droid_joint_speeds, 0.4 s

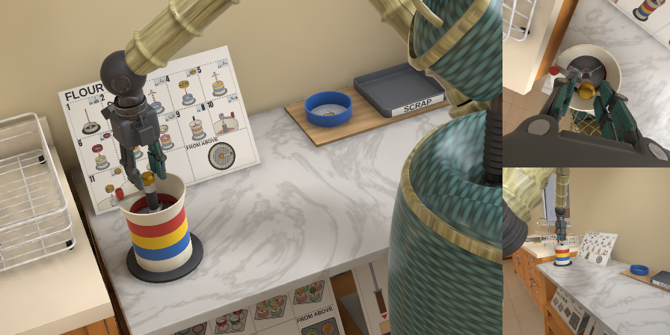R joints 139 4 27 93 -25 -53 56, 781 -27 231, 0 0 -100, -36 -93 0, 40. Torso joints 627. Camera -258 927 1208, 51 -63 -58, -82 -56 -11

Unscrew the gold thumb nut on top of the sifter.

[0.15, -0.36, -0.40, 0.01, 0.68, 0.13, 1.55, 0.64, -0.001]
